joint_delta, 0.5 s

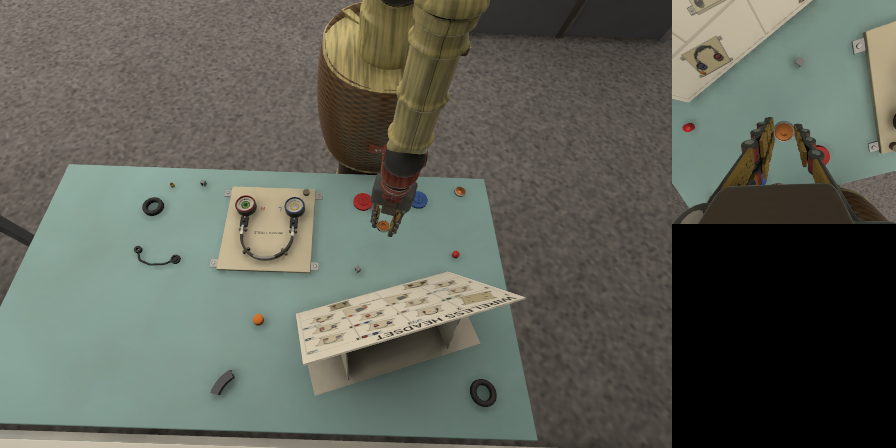R joints -1 36 17 125 6 2 11, 426 8 89, 0 0 -100, -27 -96 0, 32. Torso joints 362. Base. Camera 851 -122 887, -47 1 -88, -3 100 2

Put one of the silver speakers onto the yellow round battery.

R689507482538355473353490 B500500500
